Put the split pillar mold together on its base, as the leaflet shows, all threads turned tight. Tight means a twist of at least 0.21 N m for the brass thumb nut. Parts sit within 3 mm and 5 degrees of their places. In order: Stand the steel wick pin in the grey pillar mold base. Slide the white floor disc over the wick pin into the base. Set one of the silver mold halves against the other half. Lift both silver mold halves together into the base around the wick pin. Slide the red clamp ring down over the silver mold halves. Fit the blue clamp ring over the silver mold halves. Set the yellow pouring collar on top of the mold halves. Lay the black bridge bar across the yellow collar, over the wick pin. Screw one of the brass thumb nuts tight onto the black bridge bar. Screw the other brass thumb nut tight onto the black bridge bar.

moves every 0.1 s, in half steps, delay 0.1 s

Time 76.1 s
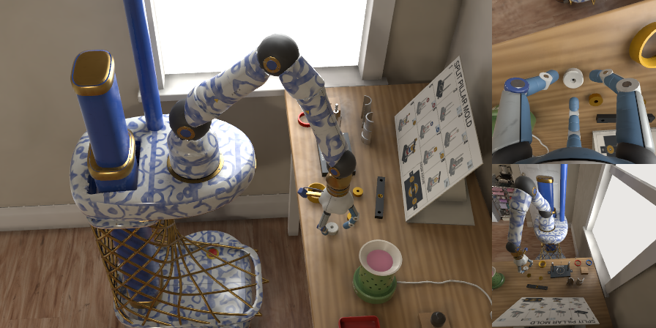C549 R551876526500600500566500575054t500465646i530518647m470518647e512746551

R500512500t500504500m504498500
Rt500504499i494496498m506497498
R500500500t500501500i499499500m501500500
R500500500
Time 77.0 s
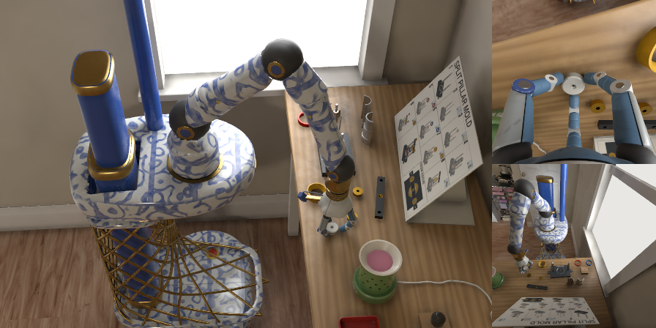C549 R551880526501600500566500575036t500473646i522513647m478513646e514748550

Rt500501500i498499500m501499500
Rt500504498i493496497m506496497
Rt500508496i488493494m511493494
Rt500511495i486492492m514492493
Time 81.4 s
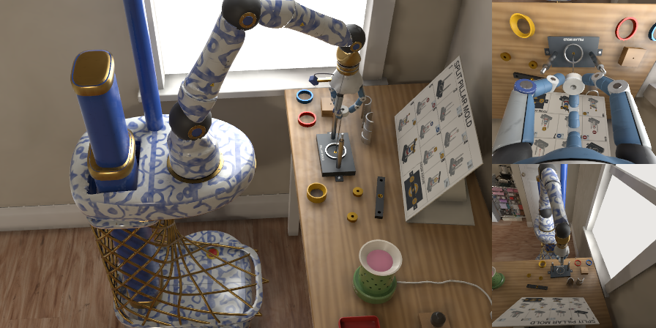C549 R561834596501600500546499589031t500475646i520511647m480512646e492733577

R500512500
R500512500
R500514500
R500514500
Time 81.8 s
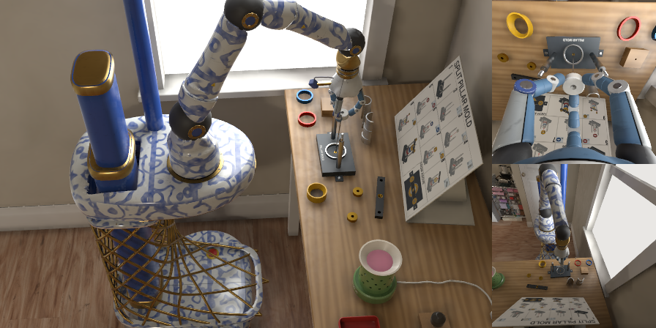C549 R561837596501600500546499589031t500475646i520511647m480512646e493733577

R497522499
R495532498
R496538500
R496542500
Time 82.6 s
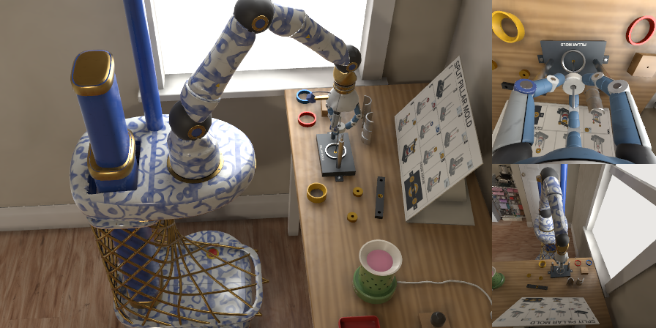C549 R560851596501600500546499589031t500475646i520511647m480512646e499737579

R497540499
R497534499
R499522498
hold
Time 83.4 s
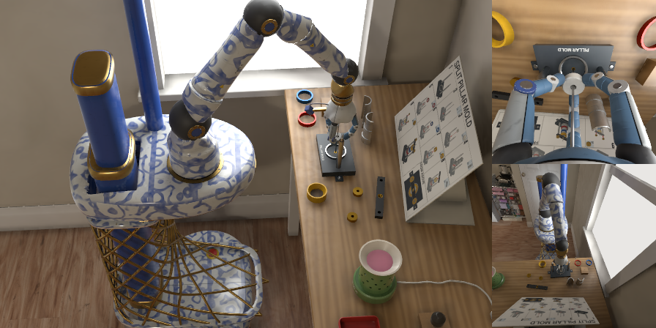C549 R560861596501600500546499589031t500475646i520511647m479512646e504741581

Rt500499500i500501500m499500500
Ri501501500
R500500500t500498500i501501500m499501500
Rt500498500i502501500m498501500
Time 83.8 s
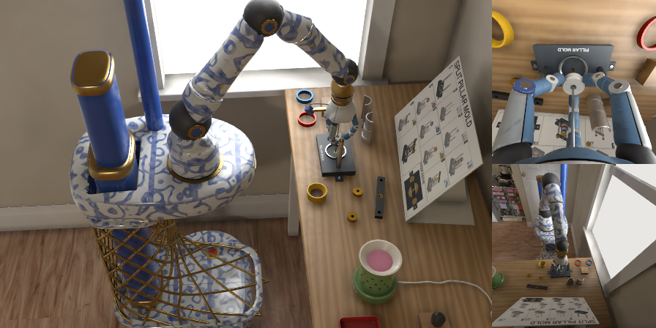C549 R560861596501600500546499589035t500474646i521512647m478512646e504741581

Rt500498500i502501500m498501500
Ri504502500m498501500
hold
Ri502501500m499501500
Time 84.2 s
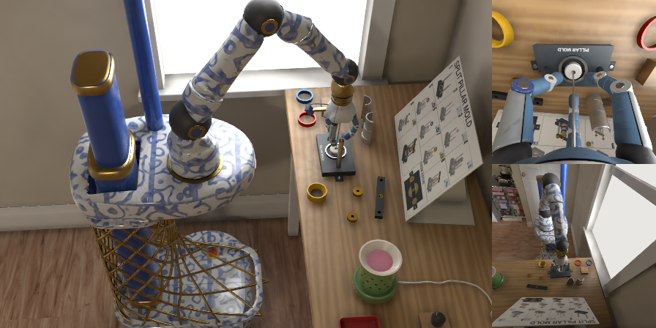C549 R560861596501600500546499589039t500472646i523514647m476513646e504741581

R500502500
hold
hold
Rt500499500
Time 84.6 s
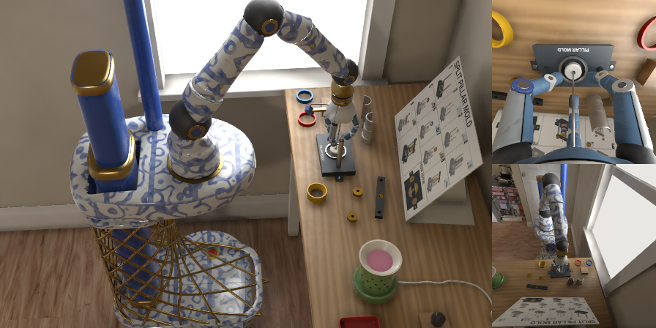C549 R560862596501600500546499589042t500471646i525515647m475514646e504741581

hold
Rt500501500i499499500m501500500
R499484498t500507500i495497500m504498500
R499464498501500497500t500510500
R500438500502500495500t500505500i495497500m504498500
R500418500502500495500t500504500i495497500m504497500
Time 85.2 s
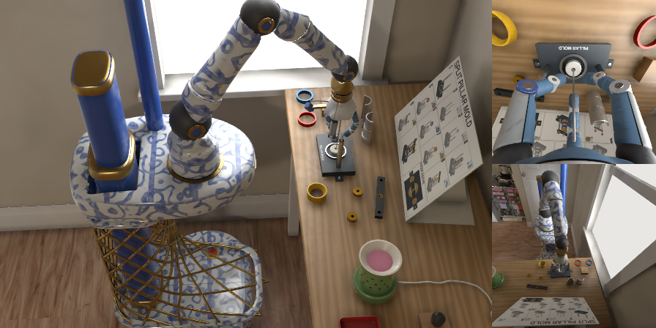C549 R560857596502600501546498589031t500479646i521512647m478513647e502739580

R500396500502500495500m504497500
R500382500502500495500t500501500i498499499m501499500
R511384517505498488500t500506498i493496497m507496497
R528400539507498480500t500501500i499500500m501500500
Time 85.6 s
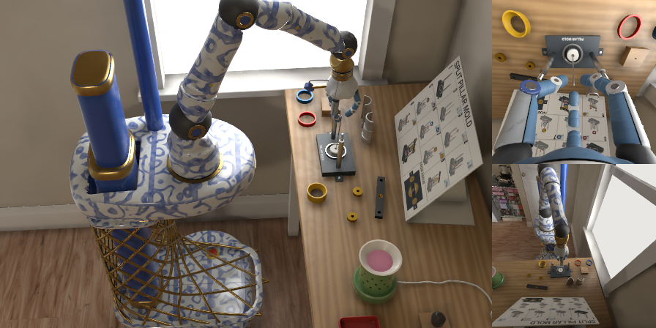C549 R560834597507600502546494589024t500481646i517510646m482510646e490732575

R546442566510496476500t500503499i496498499m504498499
R562490587512492475500t500497501i502501501m499501501
R572526597506492483500t500498501i502501501
R572542597503492496500
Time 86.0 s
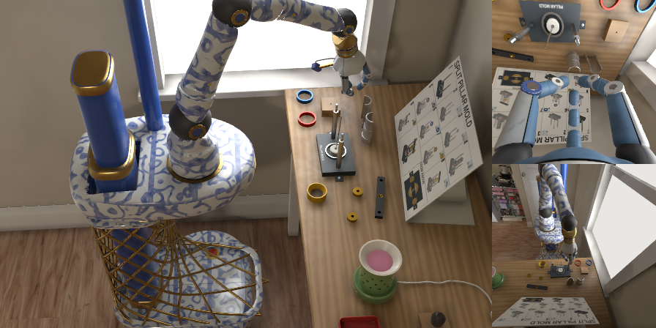C549 R573826614524597510539481590020t500482646i515509646m484509646e490732579

R562548587498494505500
R553548571497494511500
R537544550496496509500
R523540533498498505500e536542533
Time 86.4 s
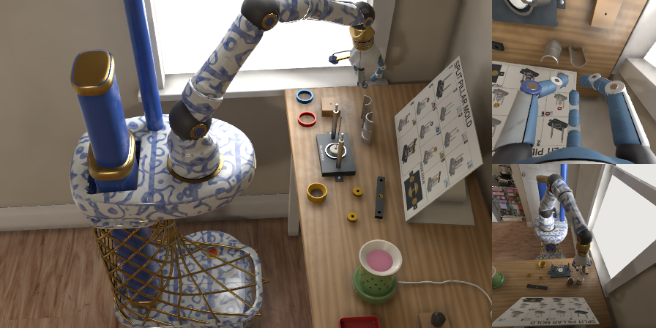C549 R583834628518598508537485592021t500481647i516509647m484509646e502742587

R511526517e518522520
hold
R500500500500500500500
R499500498
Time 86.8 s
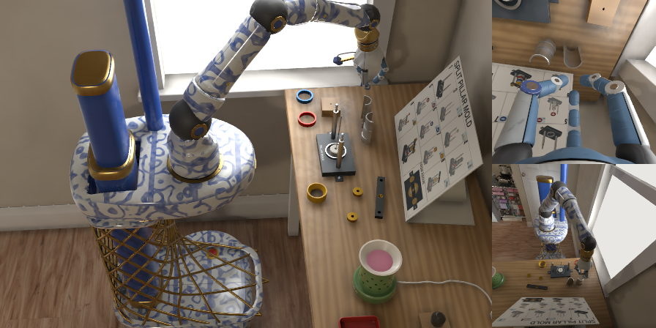C549 R585839631516598508537486592021t500481647i516509647m484509646e507748592

hold
hold
R500502500498492501500
R503506501497484504500
R507512501495472507500
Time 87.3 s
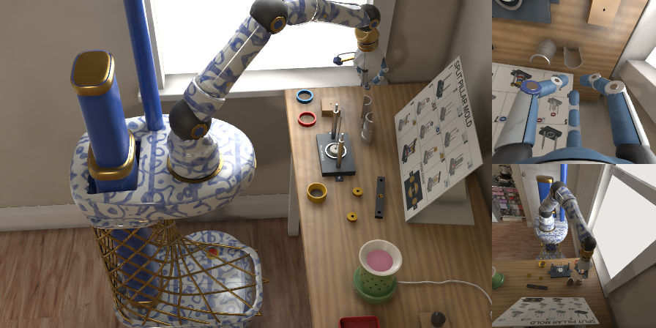C549 R585839631515599508535487593021t500481647i516509647m484509646e508748592

R509516500493464508500
R512518500491454509500
R513520502492448511500
R514526501494442515500
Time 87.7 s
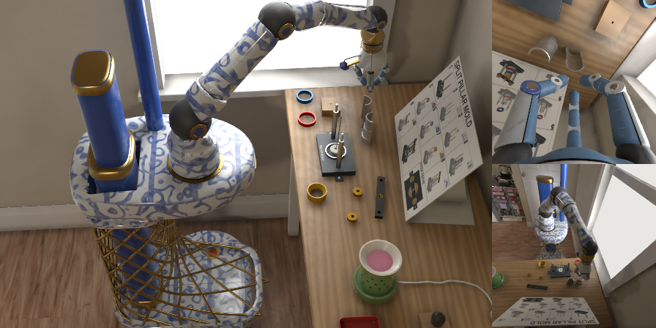C549 R586842631508600506511493599021t500481647i516509647m484509646e513753591

R514528501495440516500
R513534499496444514500
R512542500498450513500
R507548501499466510500
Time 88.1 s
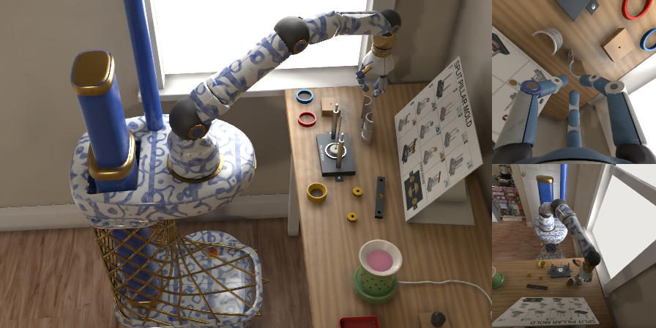C549 R589848632496600502470496595021t500481647i516509647m484509646e523765592

R503550501500486504500t500501500i499499500
R501544502500496500500
R500530500t500508497i491495496m508495497
R500518500t500503500i497499500m502499501
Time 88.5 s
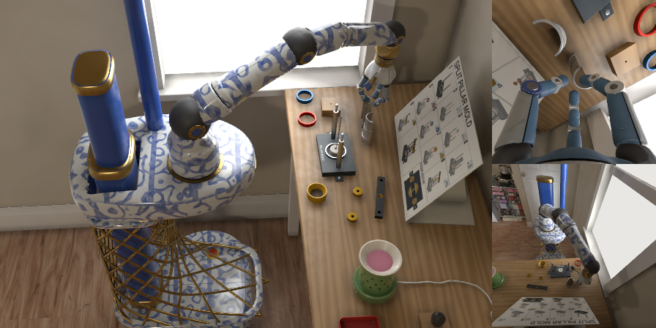C549 R590858632491600501455495589021t500482647i516509647m484509646e527774593

Rt500504498i495497498m504497498
Rt500498502i503501502m498501502
Rt500502500i498498499m503498499
Rt500498501i502501501m498501501
Rt500504500i497499501m503498501
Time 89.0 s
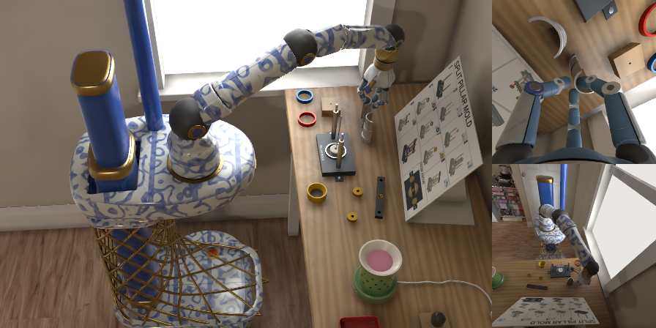C549 R590860632491600501455496589011t500486646i511506645m488507646e527775593

hold
Rt500504500i497498500m504498500
Rt500505500i495497500m505497500
Rm505497500
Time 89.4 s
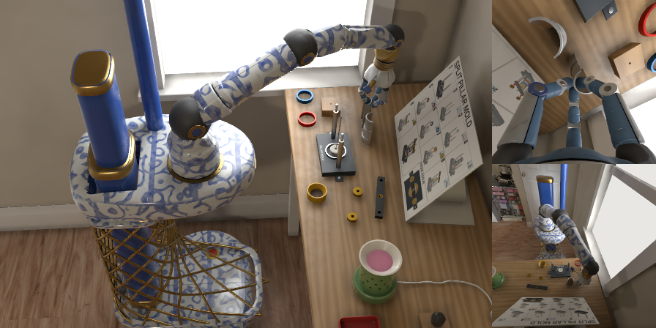C549 R590860632491600501455496589005t500490646i509506647m490505647e527775593

Rt500499500i500500499m505497500
Rt500504497i493496495m506497496
R500502500t500510494i486492490m512494491
Rt500515492i480489487m518491486
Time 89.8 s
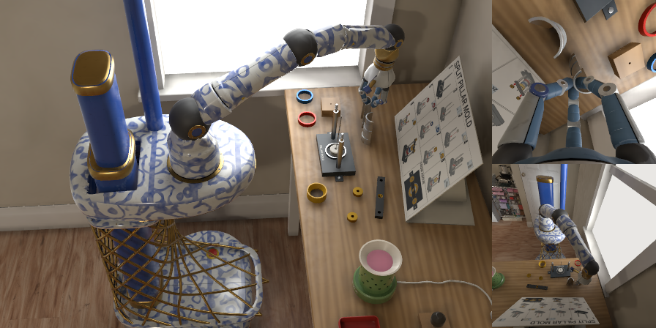C549 R590860632491600501455495589002t500491646i509505647m493503647e527775593

hold
Ri481488487m515495491
Ri483488488m516494490
Ri483487488
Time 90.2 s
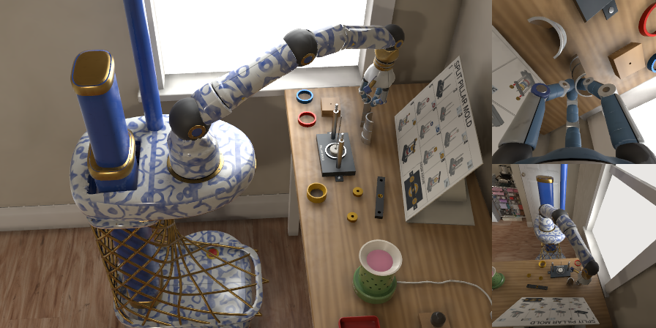C549 R590861632491600501455496589000t500494645i507506646m495499644e527775593

hold
hold
R499484498501500497500t500512493
R499462498502500495500
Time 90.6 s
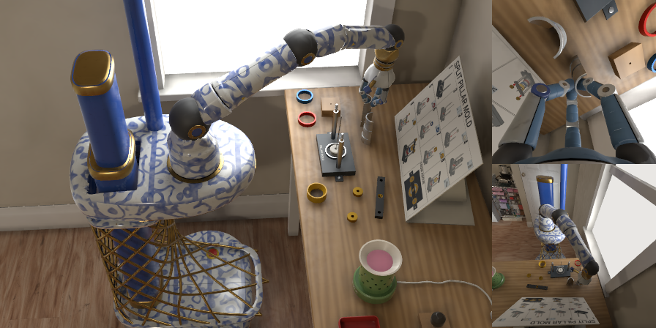C549 R590860632491600501455496589000t500494645i506506646m495498644e527775593

R498436501502500492500i484487488
R498416501502500492500
R500396500503500489500
R499380498501500486500
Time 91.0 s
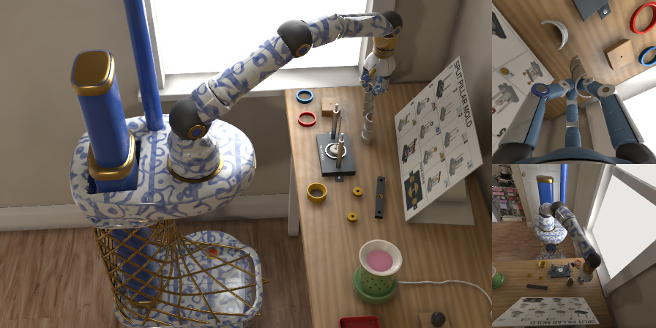C549 R590846632497600502455497589000t500494645i506506646m495498644e523766591

R492376493501500486500
R483386486502500487500
R479436479502500492500
R478508476
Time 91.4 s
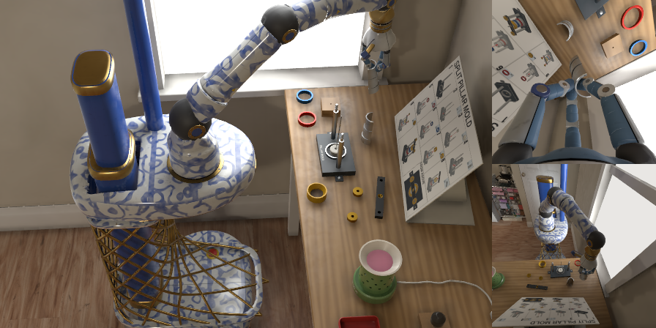C549 R588822630508600504455500589000t500494645i506506646m495498644e514752588

R484548484
R493548492
R496530497
hold
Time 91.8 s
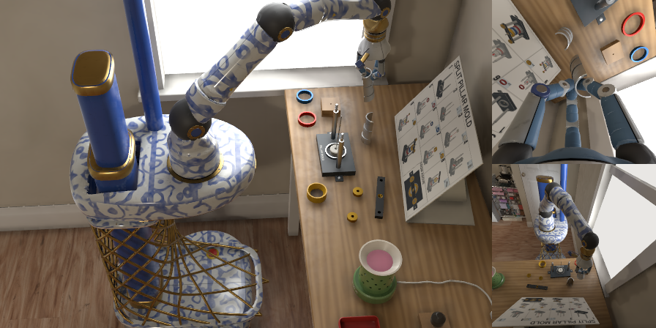C549 R585830627508600504455500589000t500494645i506506646m495498644e512748585

R500500500
hold
hold
R509498491499496503500
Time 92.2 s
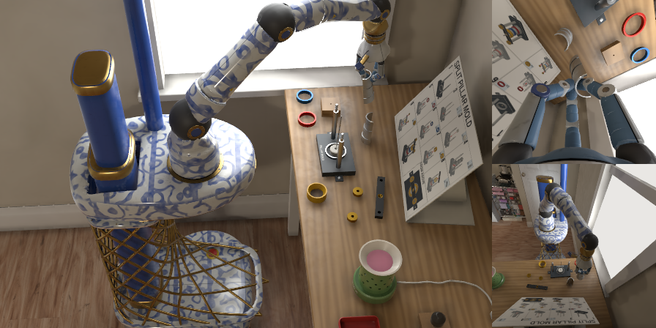C549 R585831627508600504455500589000t500494645i506506646m495498644e512749585

R520498478497490506500i485486488
R533498461495484512500
R543498449494478517500
R545516445495478519500
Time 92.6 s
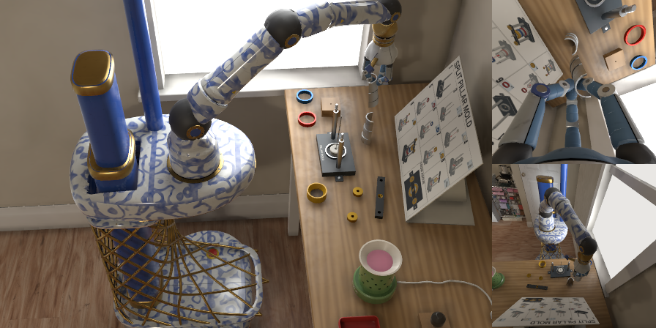C549 R591830620499600501445499584000t500494645i506506646m495498644e519756584

R539540451495480516500
R525566466497486511500
R508584486
R499584498m516496490
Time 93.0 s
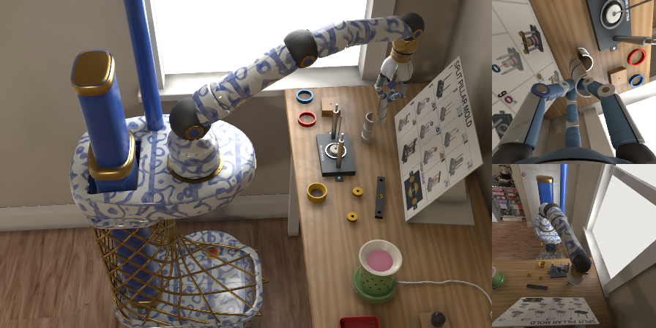C549 R597840613491600499438495578000t500494645i506506646m495498644e527767583

R496572500
R496556500
R497538499
R498520501
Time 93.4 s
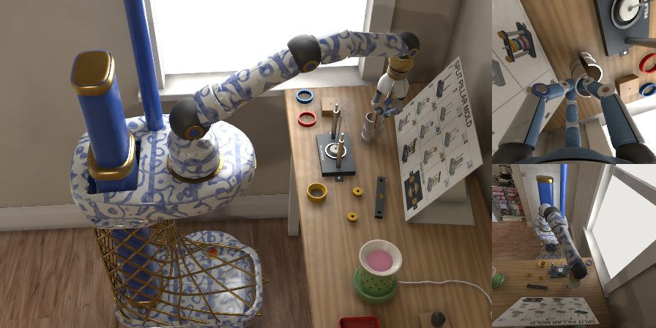C549 R596855613491600498438495578000t500494645i506506646m495498644e529771583

hold
hold
R499498498
hold
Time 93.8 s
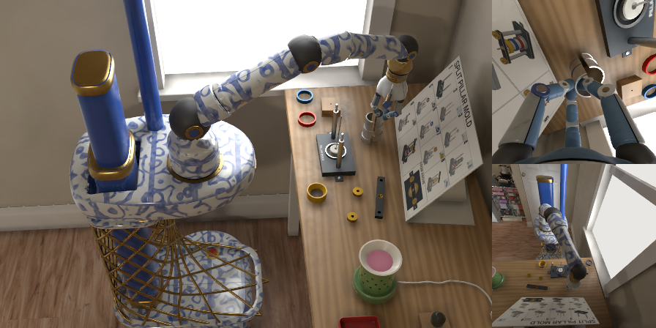C549 R596856613491600498438496578000t500494645i506505646m495498644e529772583

R497502499500498500500
R496506500498496501500
R496508500
R496508500499496503500
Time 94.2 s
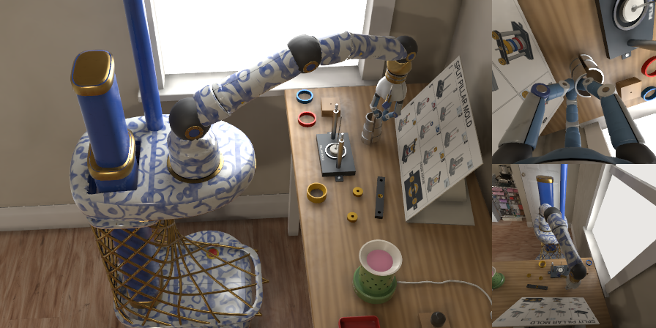C549 R595857613491600498436496577000t500494645i506505646m495498644e529772583

R494508501499496503500
R496510500
R498510501
R500508500
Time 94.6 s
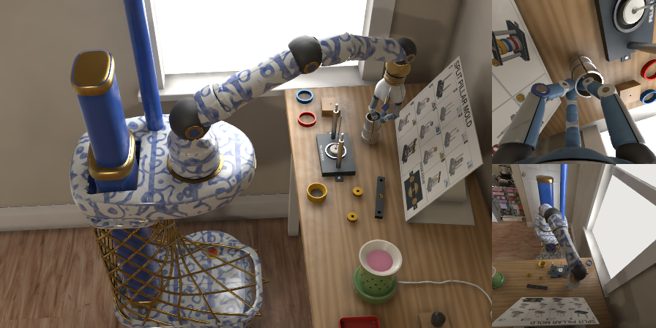C549 R594860613490599497435496576000t500494645i506505646m495498644e530773583

R500506500
R500504500
hold
hold
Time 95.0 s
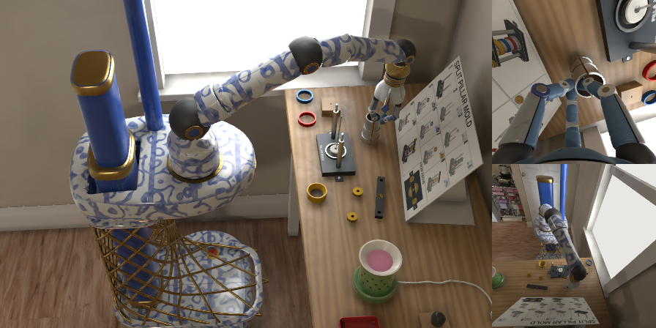C549 R595861613490599497435496576000t500494645i506505646m495498644e530773584

R500500500
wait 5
Rt500507496i491491494m510497495
Rt500501499i498498499m502499499
Rt500499500i501500500m499500500
Rt500499500i501501500m499501500
Rt500498500i501501500m498502500
Rt500498499i502501499m499502499
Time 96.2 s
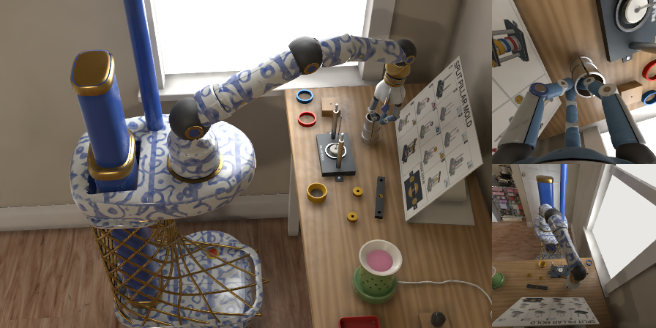C549 R595861613490599497435496576002t500491646i508507647m492499645e530773584

Rt500493500i507503500m494506501
Rm494507501
Rt500494501i505501501m495507502
Rm497505501
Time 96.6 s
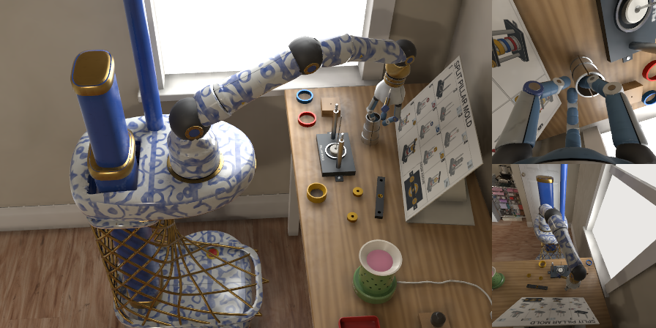C549 R595861613490599497435496576015t500484646i514509646m487505645e530773584

Ri501500500
Ri501500500
hold
hold
R500486500
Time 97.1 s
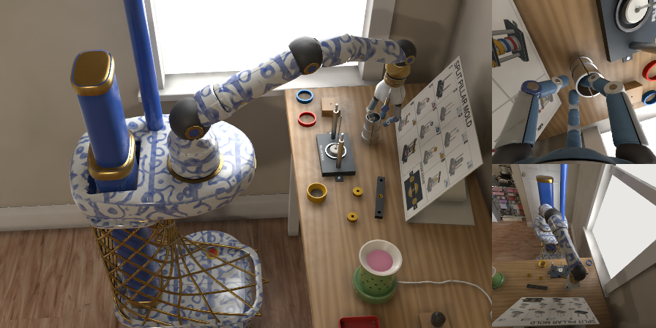C549 R595861613490599497435496576019t500482647i515509647m485508646e530773584

R500470500t500497500i502501500m497502500
R499458498499506498500t500492500i507504500m493505500
R497456499499514498500t500487500i512507500m488507500
R496470500497532499500t500484500i515509500m485509500
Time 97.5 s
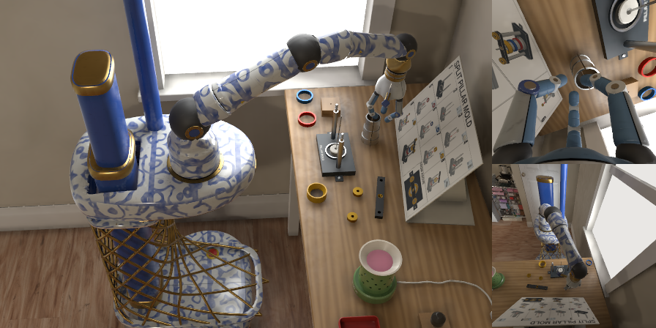C549 R594854613490599497437496578029t500477647i519511647m481511646e529771583

R496488500496546497500t500485500i514508500m487508500
R496498500495554496500i509505500m491505500
R494500501495558496500
R494500501495558496500t500499500
